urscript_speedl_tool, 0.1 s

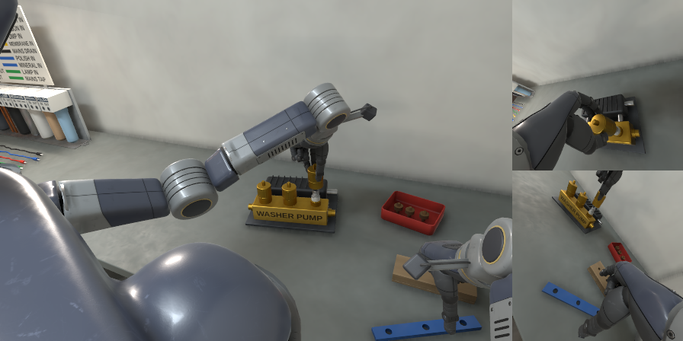R 248 498 374, 0 100 0, 0 0 100, 72, tips 15 -12 123, 16 106 124, 6 43 74, -10 40 66, -21 39 60. L 99 433 698, 0 100 0, 20 0 -98, 30, tips 15 -24 124, 24 -70 125, 6 -69 126, -10 -43 56, -22 -42 51. Base. Camera 594, -6 51 86, 99 11 0

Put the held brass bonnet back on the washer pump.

speedl(in_tool([0.000, 0.000, 0.000, 0.00, 0.00, 0.00]), a=5) # right
rq_move(70) # right
set_thumb([-0.003, 0.031, 0.010]) # right
set_index([0.000, -0.011, 0.004]) # right
set_middle([0.000, 0.000, 0.000]) # right
set_ring([0.000, 0.000, 0.000]) # right
set_little([0.000, 0.000, 0.000]) # right
speedl(in_tool([-0.001, 0.000, 0.052, 0.00, 0.00, 0.00]), a=5) # left
rq_move(214) # left
set_thumb([0.000, 0.000, 0.000]) # left
set_index([0.000, 0.000, 0.000]) # left
set_middle([0.000, 0.000, 0.000]) # left
set_ring([0.000, 0.000, 0.000]) # left
set_little([0.000, 0.000, 0.000]) # left
set_base([0.000, 0.000, 0.00])
